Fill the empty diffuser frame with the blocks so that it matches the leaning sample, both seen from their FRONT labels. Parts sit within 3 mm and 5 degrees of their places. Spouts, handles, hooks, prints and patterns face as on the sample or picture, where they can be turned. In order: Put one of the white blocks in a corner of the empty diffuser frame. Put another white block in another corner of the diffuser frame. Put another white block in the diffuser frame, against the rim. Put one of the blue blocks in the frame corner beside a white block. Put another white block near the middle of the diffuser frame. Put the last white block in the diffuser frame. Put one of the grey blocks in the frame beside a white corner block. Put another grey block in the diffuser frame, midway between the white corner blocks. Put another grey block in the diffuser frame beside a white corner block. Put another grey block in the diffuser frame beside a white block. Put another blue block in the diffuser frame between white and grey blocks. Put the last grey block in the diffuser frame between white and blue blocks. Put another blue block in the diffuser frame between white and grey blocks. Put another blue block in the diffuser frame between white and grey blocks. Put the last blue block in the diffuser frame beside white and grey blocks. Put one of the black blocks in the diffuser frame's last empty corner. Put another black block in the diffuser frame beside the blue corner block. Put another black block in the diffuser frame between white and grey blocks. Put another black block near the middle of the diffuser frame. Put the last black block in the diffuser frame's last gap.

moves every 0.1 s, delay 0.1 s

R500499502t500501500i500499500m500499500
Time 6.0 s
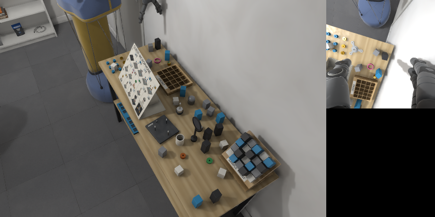C552 R480749656500600500574500568152t500408677i515590678m485590678e396606609

R498499504500498500500t500509500i500491500m500491500
R494499509500494500500t500512500i500488500m500488500
R490499514500490500500t500511500i500489500m500489500
R486499519499487500500t500509499i500490499m500490499
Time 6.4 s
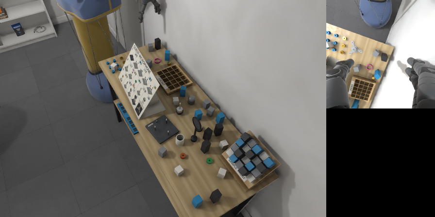C552 R478749658500600501569499572139t500418677i515580679m485580679e396605610

R484499521500485500500t500507499i500489499m500489499e499493509
R483499523500483500500t500506500i500489500m500489500
R483499523500483500500t500506500i500488500m500488500
R483499523500483501500t500507500i500488500m500488500
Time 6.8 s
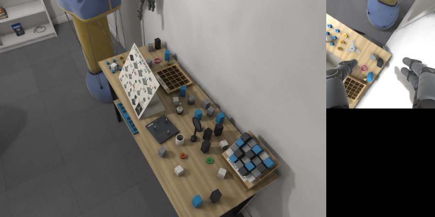C552 R471749667501600500550500587118t500427677i515567678m485567678e395602614

R484499522500483501500t500508500i500488500m500488500e500494508
R485499520500485500500t500508500i500488500m500488500e500494508
R487499517500488500500t500509500i500488500m500488500e500496506
R491499513500491501500t500509500i500488500m500488500e500498504
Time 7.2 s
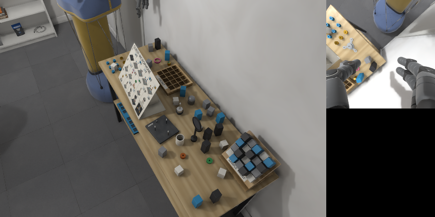C552 R464749676501600499528500596095t500436677i515553678m485553678e395598618

R494500509501494501500t500509500i500488500m500488500e500500501
Rt500509500i500489500m500489500e500501498
Rt500510500i500495500m500495500
Rt500511500i500496500m500496500
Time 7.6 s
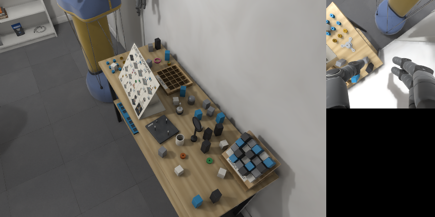C552 R462749679500600500520500598070t500447677i515539678m485539678e395597619

Rt500512500
Rt500501500
Rt500506499i500493499m500493499
R500498503t500504500i500499500m500499500
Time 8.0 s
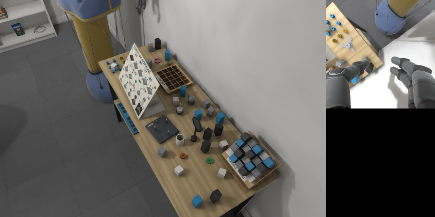C552 R462749679500600500520500598058t500456677i515537678m485537678e395597619

Rt500508499i500496499m500496499
Rt500515497i500491498m500491498
Rt500501500i500502500m500502500
hold
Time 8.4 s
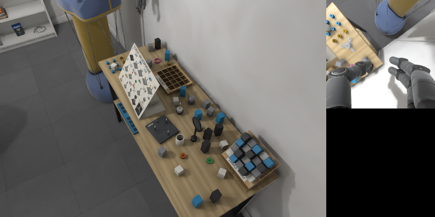C552 R462749679500600500520500598040t500468675i515530677m485530677e395597619

R501499502
hold
B500497502
B499491506
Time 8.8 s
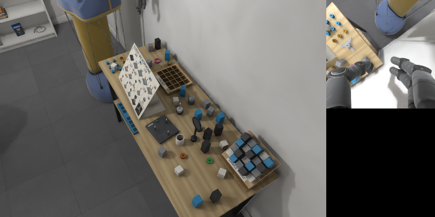C552 R462749679500600500520500598051t500462676i515536678m485536678e395597619

B499485510
B499479513
B498473516
B497467520
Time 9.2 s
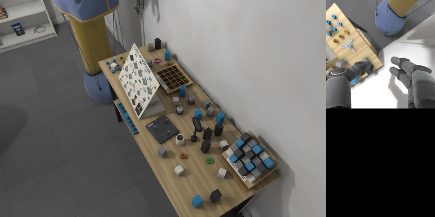C552 R458749678500600500517500599051t500462676i515536678m485536678e393597617

B498462524
B498457527
B497453530
B497449532
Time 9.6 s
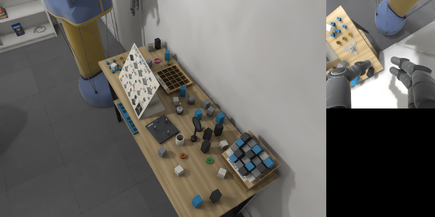C552 R449749675500600500509500600051t500462676i515536678m485536678e389597609

B497446534
B497443536
B497440538
B497438538
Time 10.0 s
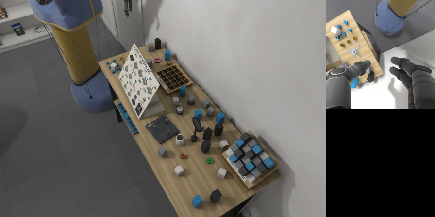C552 R437749669500600500499500600051t500462676i515536678m485536678e385597597

B497438539
B497438539
B497438539
B497438539
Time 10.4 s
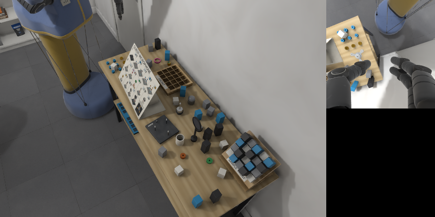C552 R423749660500600500487500599051t500462676i515536678m485536678e381597583

B497440538
B497442536
B497445534
B498448532
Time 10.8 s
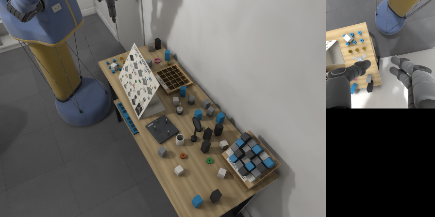C552 R412749651500600500475500597051t500462676i515536678m485536678e378597570

B498452530
B497457528
B497461525
B498466521
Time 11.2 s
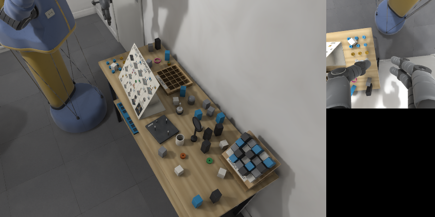C552 R404749643500600500467500594051t500462676i515536678m485536678e378597558

B499472517
B499478514
B499484510
B499490506
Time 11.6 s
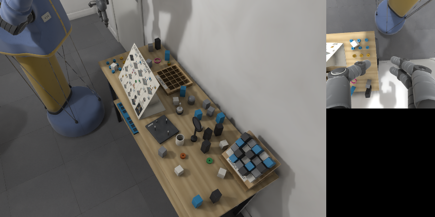C552 R400749638500600500462500592051t500462676i515536678m485536678e378597552

hold
B501496503
B503490508
B505483514
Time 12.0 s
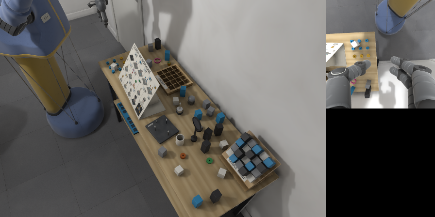C552 R399749637500600500461500592051t500462676i515536678m485536678e378597550

R499499497 B507477518
B509470523
B511464528
B513459533
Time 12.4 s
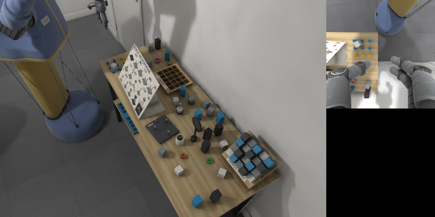C552 R399749632500600500455500589051t500462676i515536678m485536678e383597544

B514454536
B515449539
B517445542
B519443545
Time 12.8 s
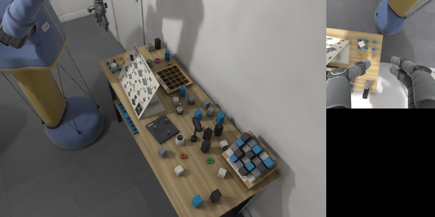C552 R400749624500600500445500583051t500462676i515536678m485536678e394597535

B519441546
B519440547
B519440547
B519440547
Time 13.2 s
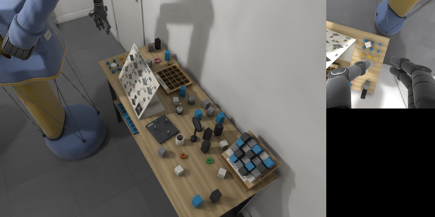C552 R403749613500600500434500575051t500462676i515536678m485536678e409597525

B519441546
B519443544
B517446542
B516450539
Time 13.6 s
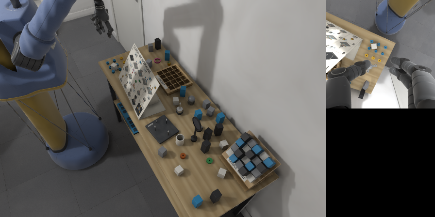C552 R406749604500600500424500565051t500462676i515536678m485536678e425597517

B514454536
B513459532
B511465528
B509471523
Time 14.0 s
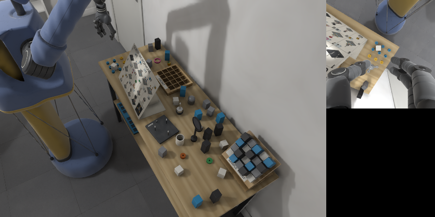C552 R410749597500600500417500556051t500462676i515536678m485536678e438597513

B507477518
B505483512
B502491507
hold
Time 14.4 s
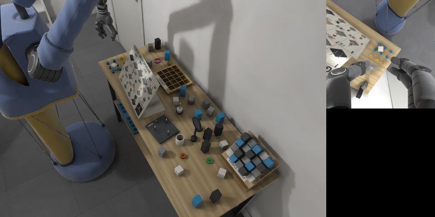C552 R412749594500600500415500552051t500462676i515536678m485536678e445597511

hold
hold
hold
hold
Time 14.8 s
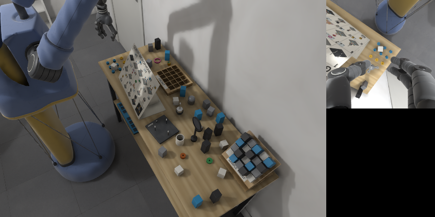C552 R412749594500600500414500552051t500462676i515536678m485536678e446597511

hold
hold
hold
R498510500
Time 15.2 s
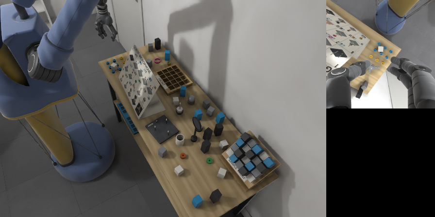C552 R412749594500600500414500552051t500462676i515536678m485536678e446597511

R498522500
R499534500e511519521
R499541500e512523525
R497546499e514529529
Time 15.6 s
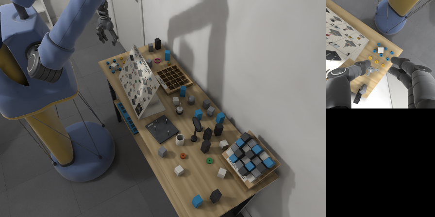C552 R412761594499600500414500552051t500462676i515536678m485536678e449602517

R497548499e514532530
R497550498e514534530
R497549498e513536529
R498546499e512535526
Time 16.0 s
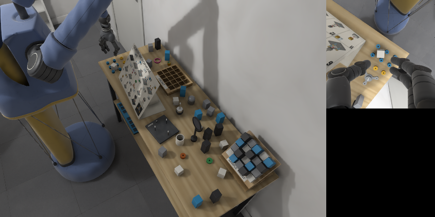C552 R411783593499600499415500552051t500462676i515536678m485536678e455616530

R498542499500501499500
R498533499
R498523500
R499511500
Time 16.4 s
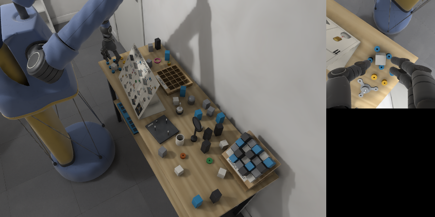C552 R411800593500600499415500553051t500462676i515536678m485536678e459630541

R499503500
R499499500
hold
hold
hold
R499499500
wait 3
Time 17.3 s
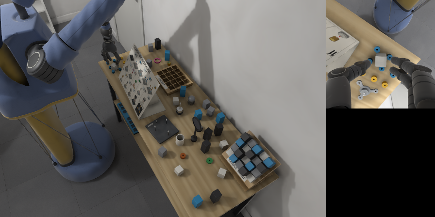C552 R411802593500600500415500553051t500462676i515536678m485536678e460633543

hold
Re500499501
R499500500e501499503
Re502499504
Re503500504
Re504500504
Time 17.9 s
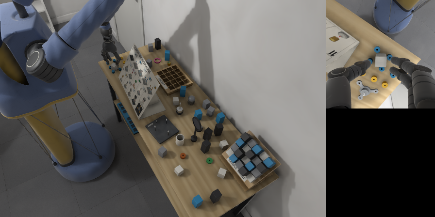C552 R411803593500600499415500553051t500462676i515536678m485536678e459632544

Re504500505
Re504499507
Re504499507
Re504499507
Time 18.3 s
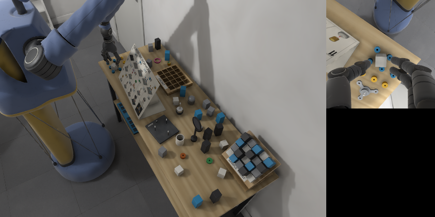C552 R411803593500600499415500553051t500462676i515536678m485536678e460632546

Re504499507
Re504499507
Re504499507
Re504499507
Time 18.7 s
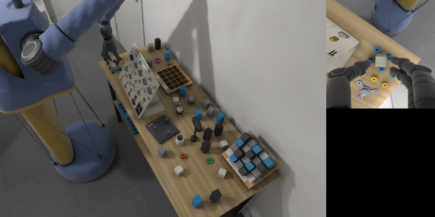C552 R411803593500600499415500553051t500462676i515536678m485536678e461631550

Re504499507
Re504499507
Re504499506
Re503499506
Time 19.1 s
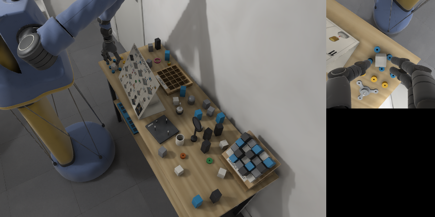C552 R411803593500600499415500553051t500462676i515536678m485536678e463630553

Re503499505
Re503499505
Re503499505
Re503499505
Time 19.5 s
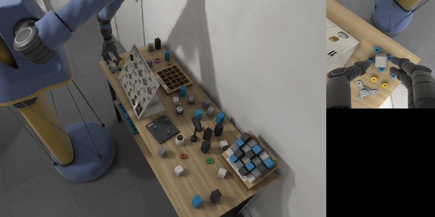C552 R411803593500600499415500553051t500462676i515536678m485536678e463629556

Re502499505
Re502499504
Re502499503
R499498500e502498503
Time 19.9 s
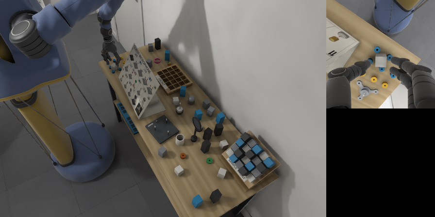C552 R411803593500600499415500553051t500462676i515536678m485536678e464628559

R499498500e502499503
Re502499503
Re502499502
Re502499501
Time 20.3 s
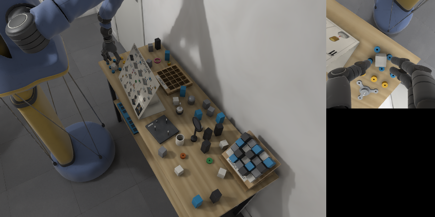C552 R411803593500600499415500553051t500462676i515536678m485536678e464627561

hold
Re501499500
R498498500
hold
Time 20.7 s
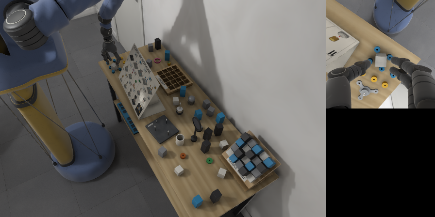C552 R411803593500600499415500553051t500462676i515536678m485536678e464627562

hold
hold
R500507501501498500500e509516493
R501515502501496500500t500503500i500497500m500497500e518530486
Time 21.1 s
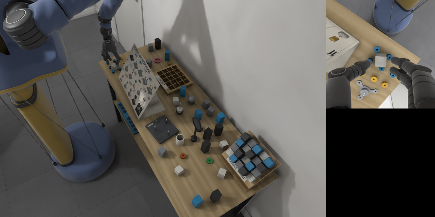C552 R411803593500600500415500552051t500462676i515536678m485536678e464627562

R501516502t500505499e516532487
R500513501t500502500e511526490
R498509500t500507499i500495499m500495499e510520490
R498505500t500500501i500500501m500500501e508516492
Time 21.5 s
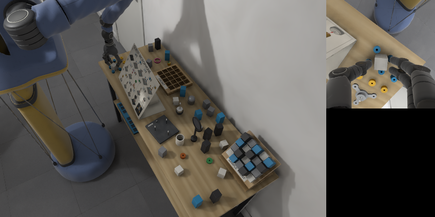C552 R412810593500600500413500550045t500466676i515533678m485533678e470639557

Rt500499501
Ri500502501m500502501
Rt500498500
Rt500505500i500495500m500495500
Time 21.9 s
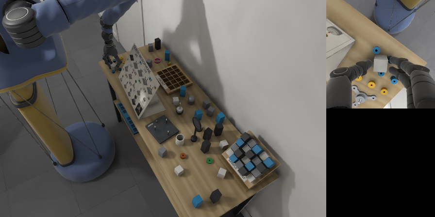C552 R411811593500600500413500550045t500466677i515533678m485533678e472643556

R500499500i500494500m500494500
hold
Rt500505500i500494500m500494500
Rt500505500i500494500m500494500
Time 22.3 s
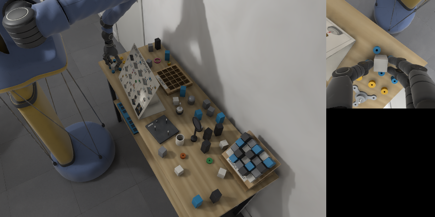C552 R412811593500600500413500550035t500470677i515528678m485528678e472643555

Rt500501500i500499500m500498500
Rt500509497i500493498m500493498
Rt500518493i500486495m500487495
R499497500t500525490i500481493m500481493
R499489500i500481493e509502488
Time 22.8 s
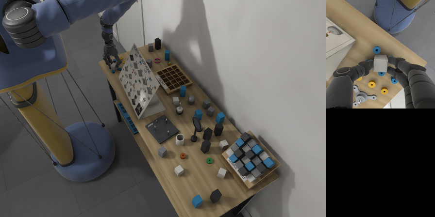C552 R412811593500600500413500550031t500473676i515526678m485526678e472643555

R500479502t500524490i500480493m500481493e516504479
R506471511501502500500e521509471
R515467522501504500500e522512468
R523472530500505500500e515506477
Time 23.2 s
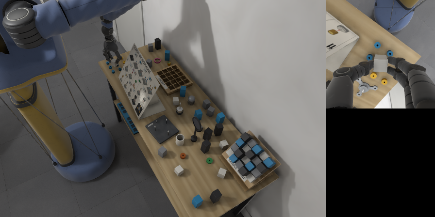C552 R414801597500600501414499551030t500473676i515526678m485525678e477644547

R530474537499506500500e504492493
R532478538499507500500e500487499
R535479535500507500500e501486497
R541478527501507499500e504485492
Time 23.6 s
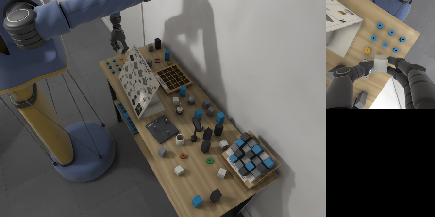C552 R428791612499600500420499559030t500473676i515526678m485525678e481643542

R545478518501507499500e506486488
R548479506500507500500e510485480
R549479495500507500500
R547480485500507499500
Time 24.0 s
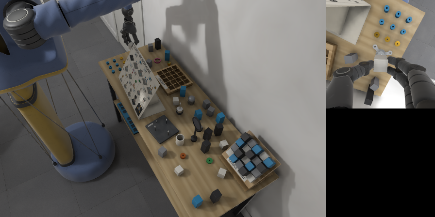C552 R449781618499600500426499568030t500473676i515526678m485525678e483635537

R544483477500507499500
R541489469500507500500e516491461
R538494464500507500500e515495461
R537497463500507499500e514496460
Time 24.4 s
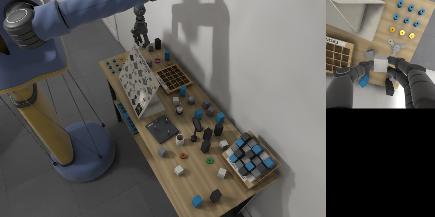C552 R469775606500600501434499575030t500473676i515526678m485525678e490630521

R538499462500508499500e513499459
R537502463500508500500e512503459
R534508465499507500500e510507465
R528524471499505500500e508519476
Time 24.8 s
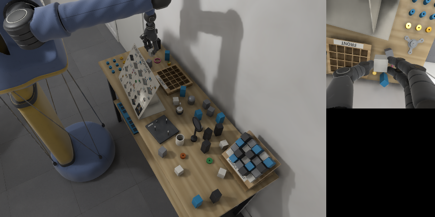C552 R486776589500600501444499583030t500473676i515526678m485525678e496628502

R522538478500504500500e506527486
R517543482500504499500e505530490
R515539484500504499500e505537486
R511531488e505541483
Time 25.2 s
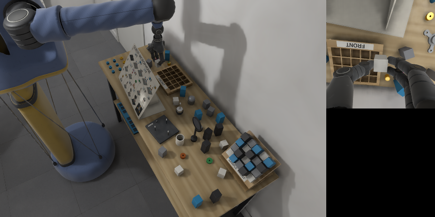C552 R496793579500600501449499586030t500473676i515526678m485525678e499638494

R506522492500501499500e503538485
R503510497500501499500
hold
hold
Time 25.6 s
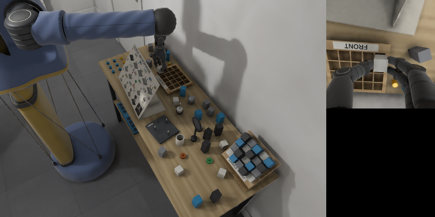C552 R499802576500600500451499587030t500473676i515526678m485525678e500652488

hold
R498502498
R498505497
R498504498
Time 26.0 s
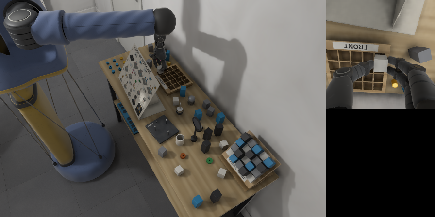C552 R499802575500600500451500587030t500473676i515526678m485525678e500652488

R499501500
R498503500
R498505500
R499506500
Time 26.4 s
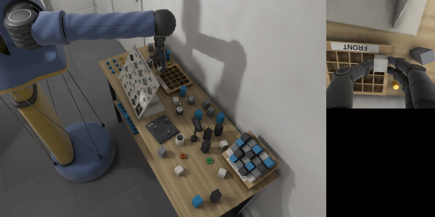C552 R499804575500600500451500587030t500473676i515526678m485525678e500653488

R499506501
R498506501
R498505500
R499502500
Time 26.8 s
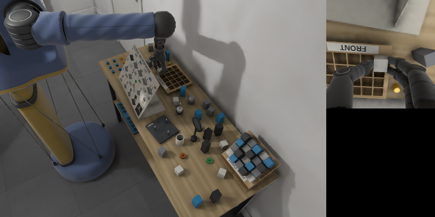C552 R499808575500600500451500587030t500473676i515526678m485525678e500656488

R499500501
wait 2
Rt500518494i500485495m500485495
Rt500506499i500495499m500495499
Rt500499500i500501500m500501500
